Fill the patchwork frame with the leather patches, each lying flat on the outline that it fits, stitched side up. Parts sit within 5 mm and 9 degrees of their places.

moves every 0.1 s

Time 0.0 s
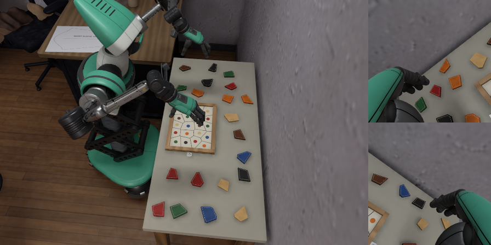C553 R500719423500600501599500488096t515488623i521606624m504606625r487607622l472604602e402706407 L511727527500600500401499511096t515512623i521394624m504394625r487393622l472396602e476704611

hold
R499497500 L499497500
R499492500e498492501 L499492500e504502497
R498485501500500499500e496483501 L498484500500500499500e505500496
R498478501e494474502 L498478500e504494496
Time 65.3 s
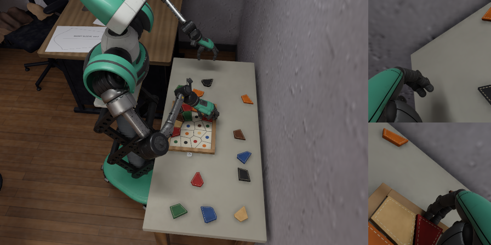C553 R528791482510599498599489489047t514515624i523577625m506577625r490542558l478541552e468741405 L530773575500600500400500494070t515496624i524411625m506411626r490459566l479461560e448689626

hold
R500501501500501501500
R500501502500502501500
hold
Rt503508500i500496500
hold
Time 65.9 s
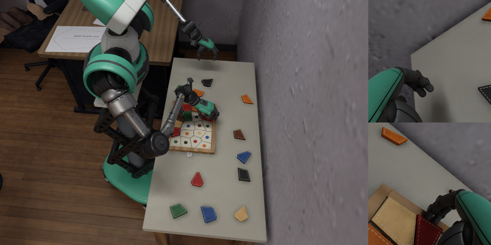C553 R528791482509600498599490487047t514515624i524577625m506578625r490542558l478541552e468742406 L530773575500600500400500494070t515496624i524411625m506411626r490459566l479461560e448689626

hold
Rt501504500i500498500m500498500
R500500500t499500500i499500500m500499500
Rt499499500i500501500m500501500
R500499500t500498500i500502500m500502500
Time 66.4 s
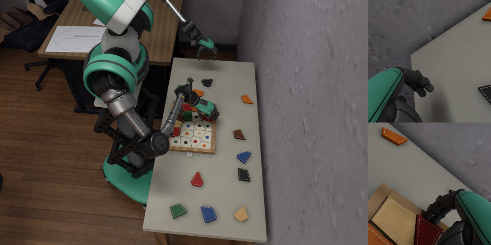C553 R528791482509600498599490487049t514514625i523578626m506578626r490542558l478541552e468742406 L530773575500600500400500494070t515496624i524411625m506411626r490459566l479461560e448689626

R500494500t500498500i500502500m500503500
R500487500t500497500i500503500m500503500
R500480500t500492500i500509500m500508500r500500502l500500502e506494498
R500477500t501492500i500510500m500508500r500500504e507492498
R500475500r500499503l500498505e507493498
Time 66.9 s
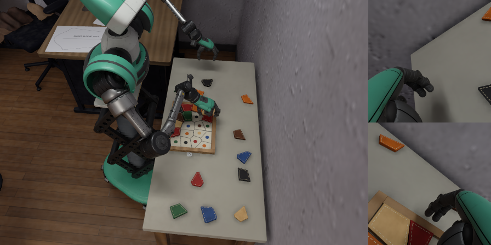C553 R528785482510600498599490487064t514507625i524587626m506586626r490542559l478541554e470740405 L530773575500600500400500494070t515496624i524411625m506411626r490459566l479461560e448689626

R500476500e505494499
R499485499r500500502l501499504
R500493500r500500502
hold
Rr500500502l500500501
Rr500500502
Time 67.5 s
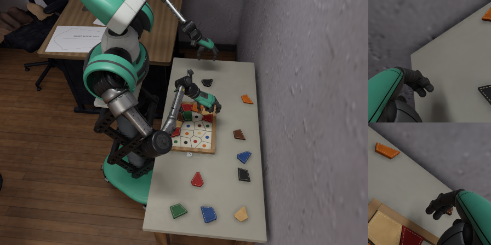C553 R528778482510600498599490487069t515504625i524590626m506589625r490541564l479539559e471738405 L530773575500600500400500494070t515496624i524411625m506411626r490459566l479461560e448689626

B499497500
Rr500499502 B497490500
B494480500
B490470500
B487461500
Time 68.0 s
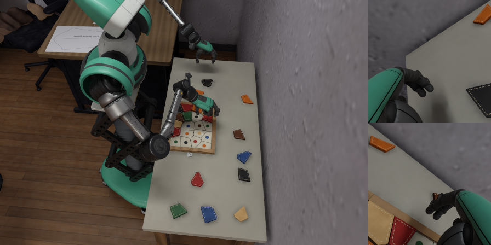C553 R525778475509600497599490487069t515504625i524590626m506589625r490540566l479539559e469738399 L527774568500600500400500494070t515496624i524411625m506411626r490459566l479461560e445689620

B485454500
B485451501
B485451501
B485454501
B487460500
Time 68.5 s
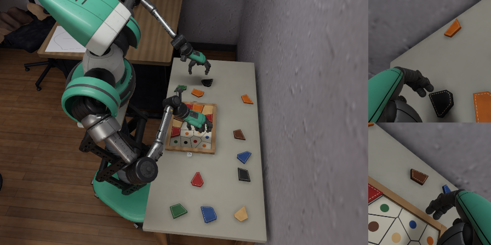C553 R515778451510600498599490487069t515504625i524590626m506589625r490540566l479539559e459738376 L516773544500600500400500494070t515496624i524411625m506411626r490459566l479461560e435689597

B489468500
B493477500
B496488500
hold
hold
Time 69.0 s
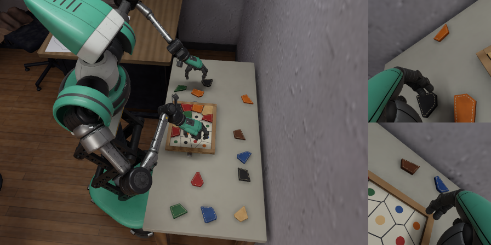C553 R511778443510600498599490487069t515504625i524590626m506589625r490540566l479539559e455738366 L513773536500600500400500494070t515496624i524411625m506411626r490459566l479461560e431689587

hold
hold
hold
hold
hold
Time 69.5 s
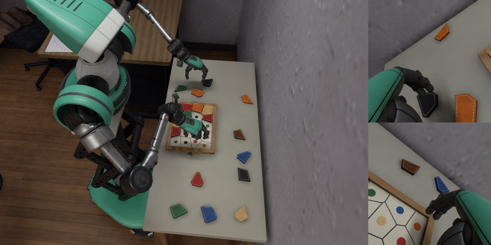C553 R511778443510600498599490487069t515504625i524590626m506589625r490540566l479539559e455738366 L513773537500600500400500494070t515496624i524411625m506411626r490459566l479461560e431689587

hold
R499501494500503500500i500501500m500499500 L498502501500495500500t500499500i500502500m500501500
R496502484500506501500 L495504501500489500500t500495500i500506500m500505500
R493502471500511501500t501505500i500499500m500497500r500500498l500500499 L490508500500480500500
R490501461501514501500t500502500i500497500m500499500r499500500l501500500 L487511500500473500500t500495500m500505500
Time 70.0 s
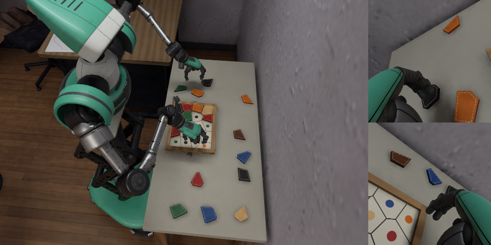C553 R510779436508600497597491477067t515506625i524590626m506587625r490540565l478539559e452738363 L511776537500600500403500475061t515492624i524416625m506415626r490459566l479461560e432691587

R488501449501517501500t500503500i500499500m500498500r500500499e477491472 L482515501500468500500t500498500m500501499
R487500442501518502500t500499500m500501500r500500501l500500501e473485467 L479518502500466501500t500493500i500504500m500503499r500500498l500500498
R486499437500519502500i500499500e470481466 L476520502500464501500t500499500i500501500m500501500r500500501l500501500
R485500436500519502500e468478467 L476520502500464500500t500495500i500503500m500503500r500500499l500500499
R485505436501519502500e467475469 L477519502500464500500t500501500i500499500m500500501r500500501l500500501
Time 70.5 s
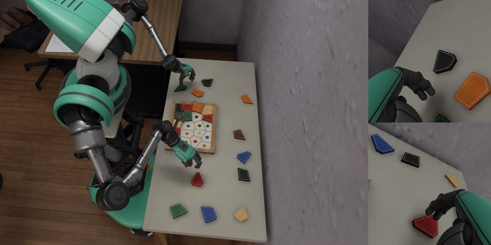C553 R503779406505600497585494448066t515507625i524588626m506588625r490540566l478539560e438731348 L500785538501600500434500425053t515487624i524419625m506418625r490460565l479461559e438704586

R485511436501519502500e467473472 L480516502500465501500t500501500
R485514436501519502500 L484513501500466501500i500498500m500499500
R485514437501519502500 L488511501500469501500
R486513440501518501500 L492509501500476501500
R488512444501518501500 L495507501500484501500
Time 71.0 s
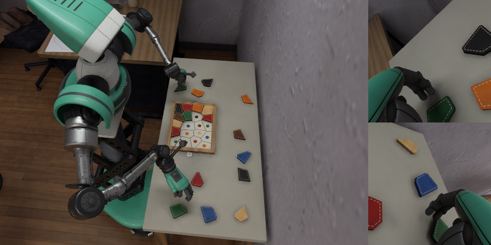C553 R495786375502600498564498423066t515506625i524587626m506588625r490540566l478539560e422716336 L493790539500600500478500402056t515488624i524418625m506417625r490460566l479461560e442717581

R490511454501518501500 L497504500500492501500
R492510464501516501500 L499501500
R494509476501512501500
R496507485500509501500
R498503493
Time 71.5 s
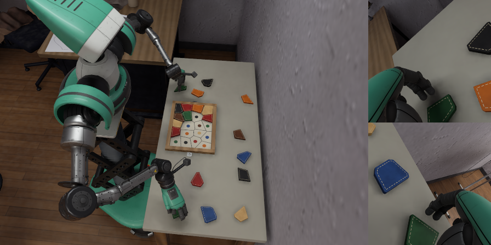C553 R492790361500600500545500411066t515506625i524587626m506588625r490540566l478539560e418711334 L493791539500600500483500401056t515488624i524418625m506417625r490460566l479461560e443718580

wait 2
R500500501
hold
L501503500t500495500i500505500m500505500
L502509500501500500500
L501512500t500495500i500505500m500505500
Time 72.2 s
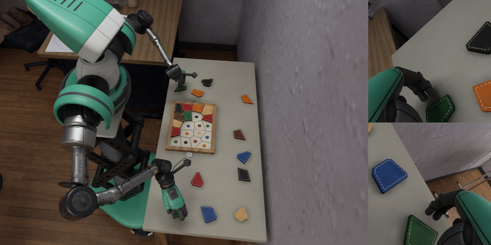C553 R492790361500600500545500411066t515506625i524587626m506588625r490540566l478539560e418711334 L493792539500600500483500401049t515485624i524421625m506421625r490460566l479461560e443719580

L500511500t500496500i500505500m500505500
L500507500t500496500i500505500m500505500
Lt500496500i500505500m500505500
Lt500496500i500505500m500505500
Lt500495500i500505500m500505500
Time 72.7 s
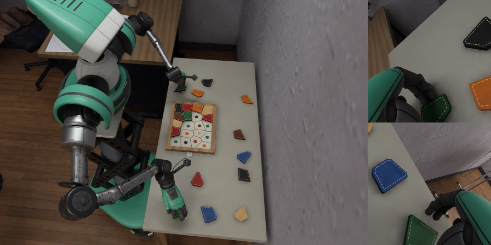C553 R492790361500600500545500411066t515506625i524587626m506588625r490540566l478539560e418711334 L493795539500600501483500401039t515481625i524428625m506428625r490460566l479461560e443721579

Li500505500m500505500
Lt500497500i500501500m500501500
Lt501492498i499502499m500502499r500500498l500500498
Lt501491498r500500497l501500497
L500499500t501490498i499504499m500504499
L500494500r500500497l501499497
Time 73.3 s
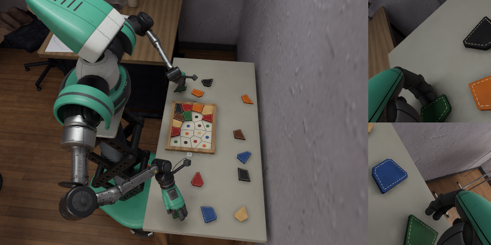C553 R492790361500600500545500411066t515506625i524587626m506588625r490540566l478539560e418711334 L493795539500600501483500401035t515480624i523430625m506429625r490460563l479461557e443721579

L502488496500503500500r500500497
L505483489501508500500t500494500i500503500l500500498
L511480477502515500500m500503499r500499498l500500498
L517479465502522500500
L523479454503527500500
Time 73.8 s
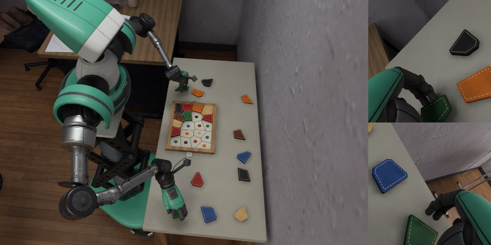C553 R492790361500600499545500411066t515506625i524587626m506588625r490540566l478539560e418711334 L497787531500600502465502406036t515480625i524430626m506429625r490459560l479460554e447723577

L526480447503531499500e528517478
L528482442503533499500e531515475
L528485441503533498500t501493499i500504499m500504499e530512474
L528492441503533498500t501492498l500499500e528510473
R500500500 L528500442502533498500r499499499l500499499
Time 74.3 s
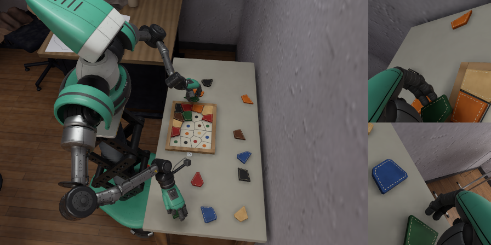C553 R492790361500600499545500411066t515506625i524587626m506588625r490540566l478539560e418711334 L511780503503600507421507439035t515480625i524430625m506429625r490459560l479460554e461730564

L528506442502533497500r499499498
L528510442502533497500
L525512446501533497500
L521511455500531497500e513498487
L515510468500526497500
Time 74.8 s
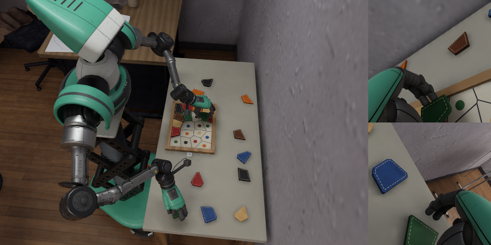C553 R492791361500600500545500411066t515506625i524587626m506588625r490540566l478539560e418711334 L525784476511599507401512491035t515480624i524430625m506429625r490458558l478459553e471733552

L510508481500519498500
L505506490499511499500
hold
Lt501494499i499503499m500503499
Lr500500501
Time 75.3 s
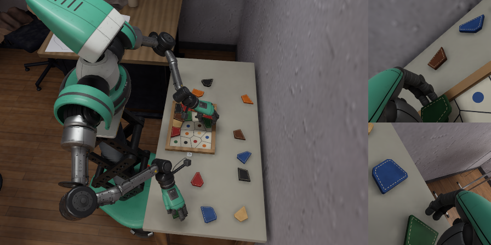C553 R492790361500600500545500411066t515506625i524587626m506588625r490540566l478539560e418711334 L528786470514599505401514509035t515480624i524430625m506429625r490458558l478459553e472732552

Ll500500501
L500501500i500503500
L501505500499499501500
L501509499498497502500
L501511499
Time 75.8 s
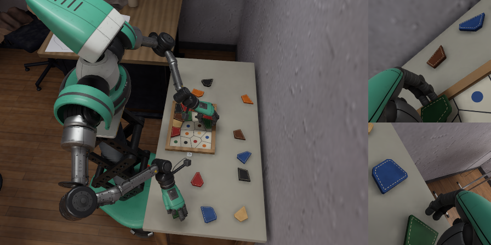C553 R492790361500600500545500411066t515506625i524587626m506588625r490540566l478539560e418711334 L528788470513599504401513507036t515480624i524430626m507429625r490458559l478459554e471733552

L501511499
L500509500
L500505500
hold
L501501501
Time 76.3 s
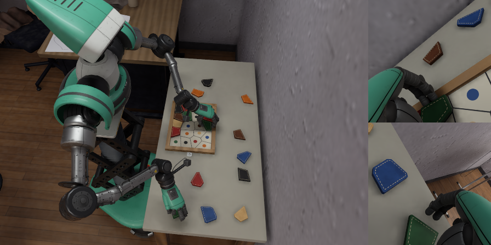C553 R492790361500600500545500411066t515506625i524587626m506588625r490540566l478539560e418711334 L528792470512599503401512506036t515481624i524430626m507430625r490458559l478459554e471734551

hold
L501501501
hold
Lt500492499m499504499
Lt500491499i499504499r500500499l501500499
R500503500t500504500i500497500m500495500 Lt500496500i500502500m500502500
R500510499501501500500 L501500501t500501500i501500500m501500500r500500501l500500501
R499513499i500497500m500495500 Li500499500m501499500r500500501l500500501
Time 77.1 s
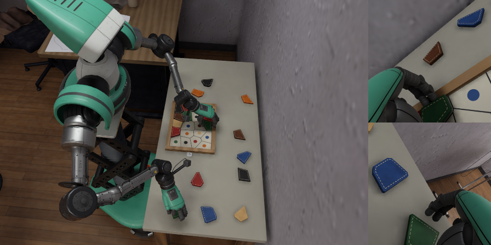C553 R492792361500600500545500411060t515509625i524585626m506584626r490540566l478539560e418712334 L528792470512599503401512506036t515481624i524430626m506429626r490458559l478459553e471734551

R499511499t500504500i500497500m500495500 L500500500t500502500i500498500m500498500
R499506500i500496500m500495500 L499496500t500502500i500497500m500497500
R500503500t500503500m500495500 L499490500t500503500i500497500m500497500
Rt500504500i500496500m500495500 L500484504500501500500t500508500i500489500m500491500r500500502l500500502
Rt500504500i500495500m500495500 L500482510t500513500i499485500m500486500l501502503
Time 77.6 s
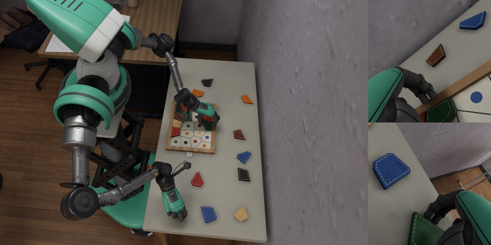C553 R492795361500600500544500410051t515513625i524581626m506578625r490540566l478539560e418713334 L528788470512599503401512506046t515485624i524425626m507424626r490458560l478459554e471733552

Rt500504500m500495500 L501480520500502501500t500516500i499482500m500483500r500500503l501501503e496483520
Rt500499500i500495500m500499500 L501479530500503502500t500511500l501501503e491477529
Ri500494500 L502482542500504502500t500505500r500500502e483473538
Rt500502499i500499499m500498499 L501488553499505503500r500500502l500500502
Rt500508499i500498499m500497499r500500499l501500499 L502493562499505503500
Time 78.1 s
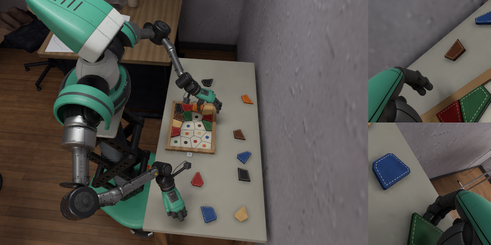C553 R492795360500600500544500410049t515513625i524577626m506577625r490540566l478539560e418713334 L529780487510600502401509512078t515500624i523407626m507408626r490458564l479461558e465722567

Rt500510499i500497499m500496499r500500497l501500497 L502496566500505502500r500501501l500500501
R500498500 L502503567500505502500r500501501
R500494500i500496500r500500497l501500497 L502509567500505503500
R500488503500499500500t501507500r500500497l501500497 L502514568500505503500r500501501
R500483510500496500500m500495499 L503515568500505502500
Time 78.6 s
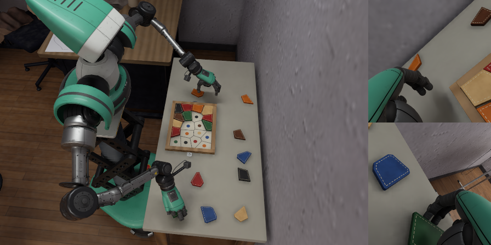C553 R491793361500600500545500411046t515515624i524577625m507577625r490540562l479539556e418712334 L529782520505600501402505520078t515500624i523407626m507408626r490459565l478461559e446707582

R499480522501490500500t501507499r500500497l500500498 L502515565499504502500
R499479534501485501500 L502514558499504503500
R499479546502481501500 L502512548500504503500
R499480557502479501500r500501498l500501499e514513506 L502511538500505502500
R499482563502478501500e520520510 L501510528500504501500
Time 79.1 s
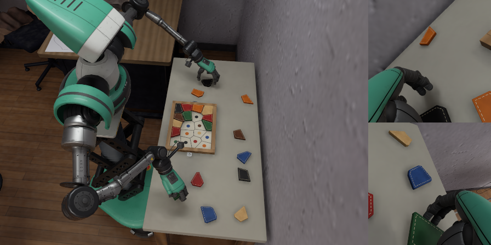C553 R491783379498600502566503425046t515515624i524576626m507576625r490540559l479539554e420713335 L530788547501600500404501528078t515500624i523407626m507408626r490460566l478461559e439700586

R499486566501478502500e525527513 L501508518500503501500
R499490566501478502500r499501499l500501499 L500505509
R498496566502478502500 L500502503
R498501566502478502500 L500501501
R499504566501478502500
